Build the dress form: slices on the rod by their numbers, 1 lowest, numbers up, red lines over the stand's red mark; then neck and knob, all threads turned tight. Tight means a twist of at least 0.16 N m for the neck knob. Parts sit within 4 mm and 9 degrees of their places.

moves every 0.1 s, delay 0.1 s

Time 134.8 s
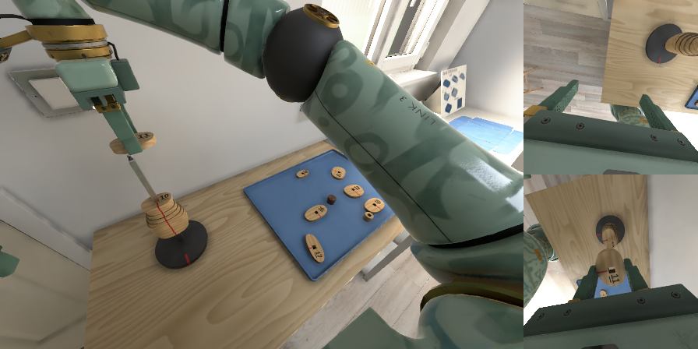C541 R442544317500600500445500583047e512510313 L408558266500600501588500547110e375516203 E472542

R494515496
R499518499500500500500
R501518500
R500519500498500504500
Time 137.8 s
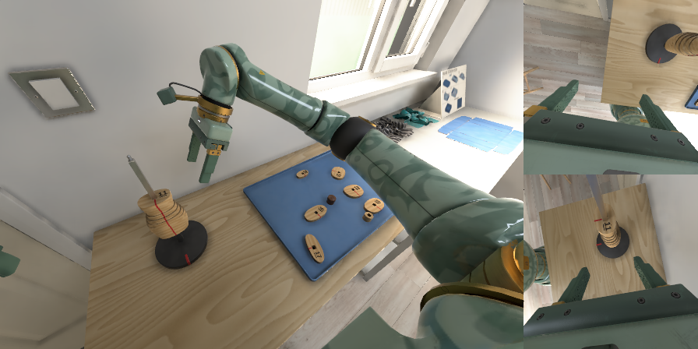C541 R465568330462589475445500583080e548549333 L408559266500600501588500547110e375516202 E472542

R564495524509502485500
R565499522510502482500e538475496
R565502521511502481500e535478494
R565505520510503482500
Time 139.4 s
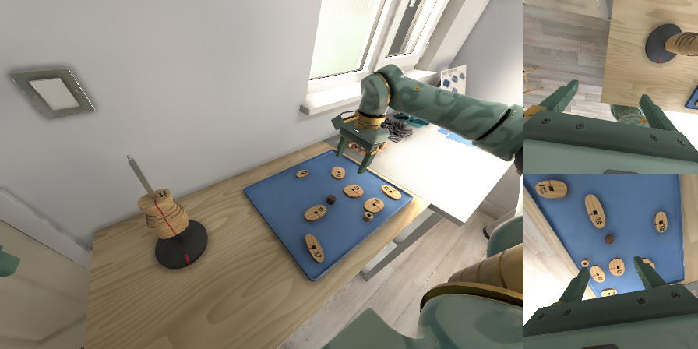C541 R570587358500600499459501591080e616540305 L408559266500600501588500547110e375516203 E472542

R561527508501503500500
R560529508500503499500
R559530508500503499500
R558531508501503499500
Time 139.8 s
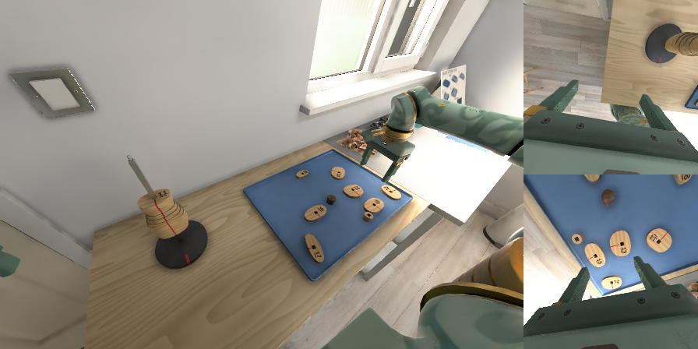C541 R596599362500600499464501593080e622541296 L408558266500600501588500547110e375516203 E472542

R555532507501502500500
R550531507500502500500
R540527507
R528521506501501499500
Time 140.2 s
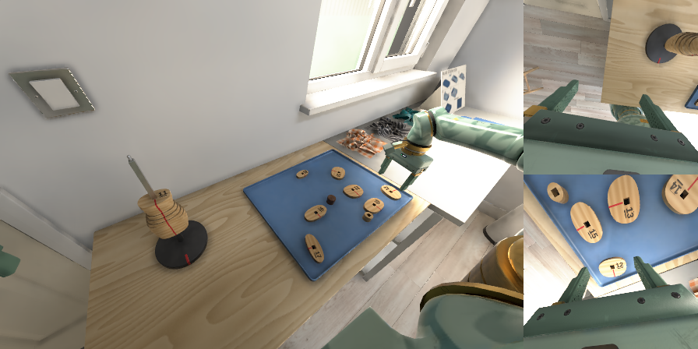C541 R618613365499600499467501594080e623542294 L408558266500600501588500547110e375516203 E472542

R517513504
R510508502
hold
hold
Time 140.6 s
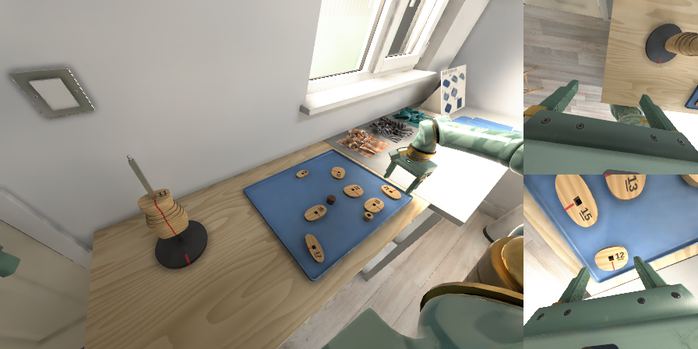C541 R625618366500600500468500595080e622543297 L408559266500600501588500547110e375516203 E472542

hold
hold
hold
R499508500
R498517500500499500500
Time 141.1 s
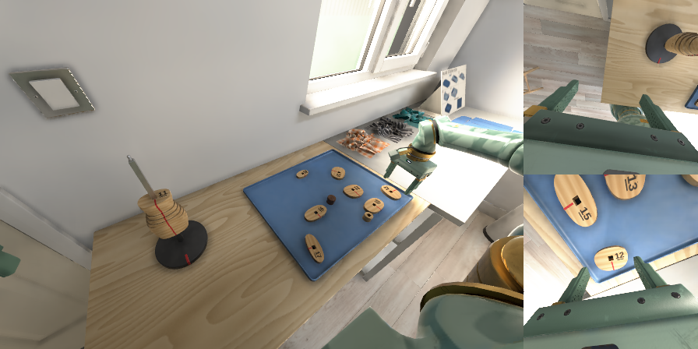C541 R625618367500600500468500595080e622543297 L408559266500600501588500547110e375516203 E472542

R498522500
R499521500
R500516500
R501511499
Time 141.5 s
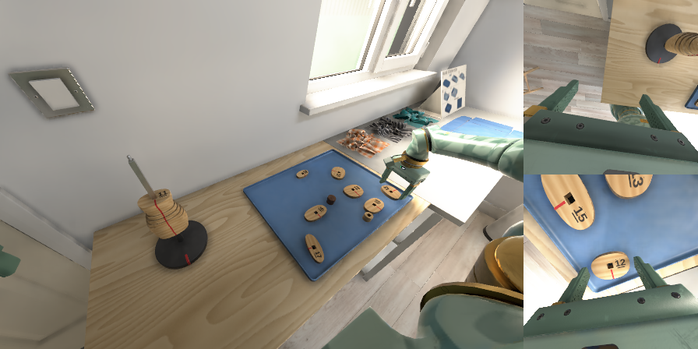C541 R624626367500600500467500594080e620545299 L408559266500600501588500547110e375516203 E472542

R501506500
R500502500
hold
R500499499500500500490
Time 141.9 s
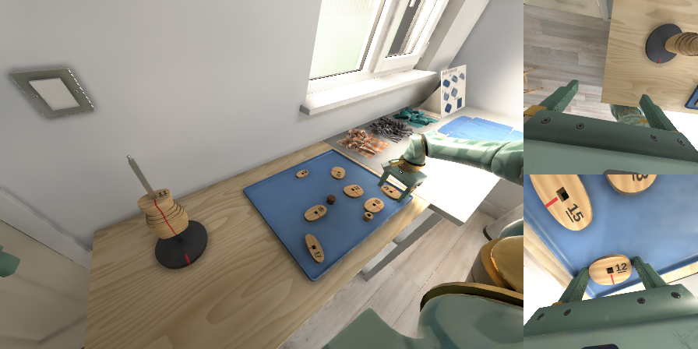C541 R624630367500600500467500594080e619546300 L408559266500600501588500547110e375516203 E472542

hold
hold
hold
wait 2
R500488500
